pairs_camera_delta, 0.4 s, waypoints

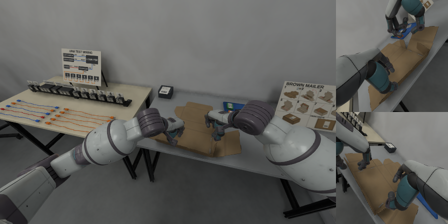R 215 97 606, -1 71 70, -19 -69 70, 21, tips 24 29 134, 25 87 135, 8 54 93. L 39 132 634, 5 70 71, -60 59 -53, 35, tips 21 -28 153, 30 -84 155, 6 -84 154. Base. Camera 655, 0 -75 -66

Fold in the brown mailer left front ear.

R: position x=+0 y=+0 z=+0 rotation rx=-0.2 ry=+0.0 rz=-0.3 grip=+1 thumb thumb_x=+0 thumb_y=+1 thumb_z=-1 middle middle_x=+0 middle_y=+0 middle_z=+0 | L: position x=-55 y=-5 z=-6 rotation rx=+3.1 ry=+11.2 rz=+5.8 grip=-3 thumb thumb_x=+0 thumb_y=-2 thumb_z=+0 index index_x=+0 index_y=+0 index_z=+0 middle middle_x=+0 middle_y=+0 middle_z=-1 | base forward=+0 left=+0 turn_left=+0.0
